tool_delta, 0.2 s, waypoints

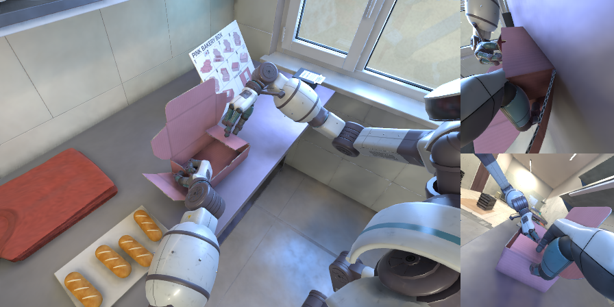R 35 647 713, -31 88 -37, -56 -48 -67, 18, tips 21 32 153, 22 88 155, 8 54 93. L -141 698 562, -78 39 49, -56 -5 -83, 0, tips 24 -45 133, 29 -64 135, 9 -56 78. Camera 738, 3 73 68, 100 -4 0

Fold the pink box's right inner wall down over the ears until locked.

R498499502500500500501t500499500i500501500m500500499 L507501508501493499500t502489495i501510494m500500500
